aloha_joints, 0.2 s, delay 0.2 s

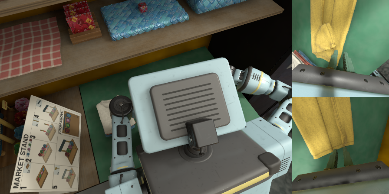R joints 93 74 -66 121 68 -72 -56, 503 -348 73, 41 8 -91, 88 22 41, 17. L joints 122 -8 -98 114 -108 99 45, 341 -79 74, 40 9 -91, -89 -20 -41, 17. Torso joints 369. Base. Camera 28 174 980, 50 -15 -86, -35 -94 -4
[2.133, -0.146, -1.707, 1.994, -1.886, 1.729, 0.790, 0.16, 1.621, 1.288, -1.156, 2.114, 1.193, -1.251, -0.973, 0.16, 0.369, 0.000, 0.000, 0.000]

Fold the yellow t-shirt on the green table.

[2.134, -0.144, -1.701, 1.990, -1.879, 1.730, 0.785, 0.16, 1.625, 1.283, -1.154, 2.110, 1.197, -1.265, -0.975, 0.16, 0.369, 0.000, 0.000, 0.000]
